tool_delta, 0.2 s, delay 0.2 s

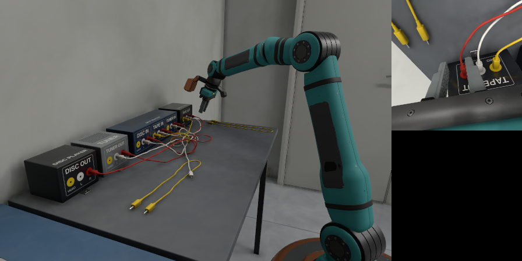R 38 309 1372, -32 94 15, -43 0 -90, 28. Camera 1198, 0 29 96, 100 -1 0

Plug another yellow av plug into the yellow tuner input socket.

R534447506502490504500
